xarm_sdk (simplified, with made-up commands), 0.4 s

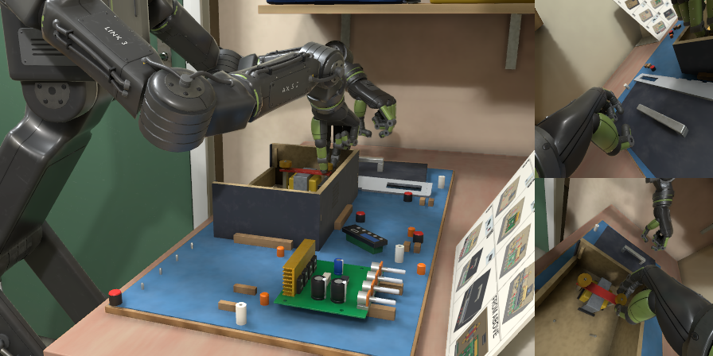R 476 1 91, -1 0 -100, 28 96 -1, 16, tips 14 30 124, 24 61 126, 6 62 125, -10 40 63, -21 39 57. L 582 240 86, 13 -12 -98, -75 63 -17, 11, tips 18 -28 106, 18 -66 108, 6 -43 74, -10 -40 66, -22 -39 60. Base. Camera 500 -1087 390, -12 95 -29, 99 12 -1
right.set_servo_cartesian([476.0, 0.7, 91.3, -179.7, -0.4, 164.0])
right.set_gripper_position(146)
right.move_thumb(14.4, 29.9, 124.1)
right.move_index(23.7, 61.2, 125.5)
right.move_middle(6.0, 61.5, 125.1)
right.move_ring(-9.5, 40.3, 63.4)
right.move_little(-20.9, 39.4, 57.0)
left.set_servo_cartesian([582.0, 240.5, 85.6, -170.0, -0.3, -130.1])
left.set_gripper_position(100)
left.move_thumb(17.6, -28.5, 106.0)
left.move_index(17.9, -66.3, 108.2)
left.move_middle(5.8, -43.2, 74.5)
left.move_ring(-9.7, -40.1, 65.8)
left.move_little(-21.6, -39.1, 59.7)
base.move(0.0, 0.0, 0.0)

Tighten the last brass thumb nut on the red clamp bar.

right.set_servo_cartesian([475.9, 1.5, 92.4, -180.2, -0.5, 130.6])
right.set_gripper_position(163)
right.move_thumb(14.3, 27.8, 124.2)
right.move_index(23.8, 63.0, 125.8)
right.move_middle(6.0, 63.4, 125.4)
right.move_ring(-9.5, 40.2, 63.8)
right.move_little(-20.9, 39.4, 57.6)
left.set_servo_cartesian([581.9, 240.3, 85.9, -170.0, -0.3, -130.0])
left.set_gripper_position(101)
left.move_thumb(17.6, -28.4, 106.0)
left.move_index(18.3, -65.6, 108.1)
left.move_middle(5.8, -43.2, 74.6)
left.move_ring(-9.7, -40.2, 65.7)
left.move_little(-21.4, -39.1, 59.7)
